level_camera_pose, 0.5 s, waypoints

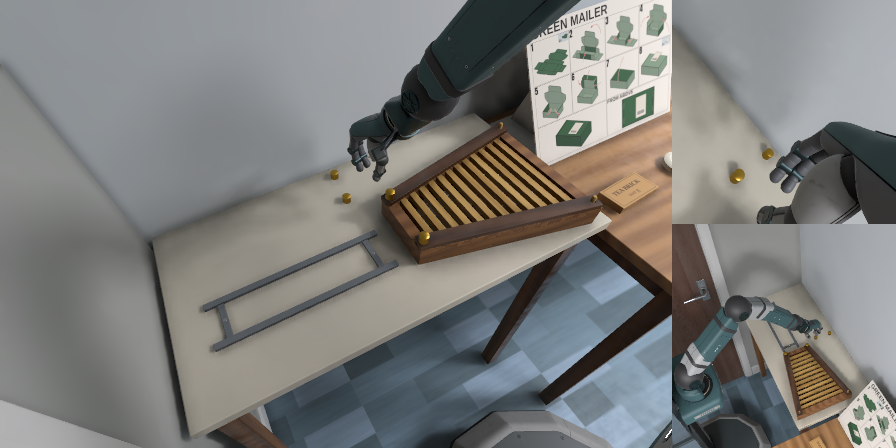R 21 489 526, 0 100 0, -58 0 81, 25, tips 16 27 124, 24 66 126, 6 67 125. Base. Camera 594, -7 78 63, 100 9 0
R505622381500600500442500581025t500500500i500500500m500500500 B500500500

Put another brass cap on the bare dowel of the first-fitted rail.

R494629385500600500438500579025t500501501 B500500499
